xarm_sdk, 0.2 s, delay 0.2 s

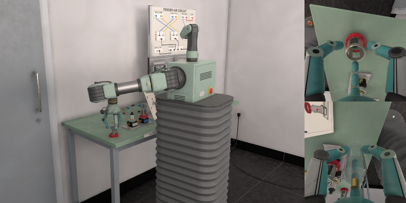R 349 -161 108, 0 0 -100, -86 50 0, 32, tips 0 -23 146, 21 12 146, -21 12 146. L 430 236 61, 0 0 -100, 86 50 0, 58, tips 0 37 147, 32 -18 146, -32 -19 147. Base. Camera -776 1480 632, 57 -79 -23, -81 -59 0
right.set_servo_cartesian([349.1, -161.5, 108.4, -179.8, 0.1, -120.2])
right.set_gripper_position(189)
right.move_thumb(0.0, -23.2, 146.5)
right.move_index(20.6, 11.9, 146.1)
right.move_middle(-21.3, 12.2, 146.2)
left.set_servo_cartesian([430.5, 236.3, 61.4, 179.9, 0.0, 120.1])
left.set_gripper_position(346)
left.move_thumb(0.0, 37.0, 146.6)
left.move_index(31.7, -18.1, 146.2)
left.move_middle(-32.1, -18.8, 146.8)
base.move(0.0, 0.0, 0.0)

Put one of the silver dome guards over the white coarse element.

right.set_servo_cartesian([377.3, -107.1, 182.2, -179.9, 0.0, -120.2])
right.set_gripper_position(97)
right.move_thumb(0.0, -10.2, 141.5)
right.move_index(3.7, 1.9, 138.4)
right.move_middle(-5.6, 3.8, 138.7)
left.set_servo_cartesian([430.5, 236.2, 61.2, 179.9, 0.1, 120.2])
left.set_gripper_position(349)
left.move_thumb(0.0, 37.1, 146.6)
left.move_index(31.7, -18.2, 146.2)
left.move_middle(-32.2, -18.9, 146.8)
base.move(0.1, 0.0, 0.0)
